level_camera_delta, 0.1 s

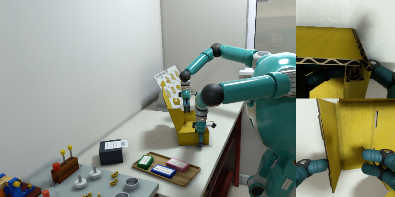R 205 623 1603, -1 99 -16, -5 -16 -99, 47, tips 0 -33 127, 12 30 131, -12 30 130. L 228 695 1288, -7 100 2, -6 1 -100, 3, tips 0 15 127, 12 -6 125, -12 -5 127. Base. Camera 693, -2 30 95, 100 7 0

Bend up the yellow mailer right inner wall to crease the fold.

R500504503498500499509t500494511i500508509m500508509 L504516498499500501497t500485493i500509500m500509497 B500500500
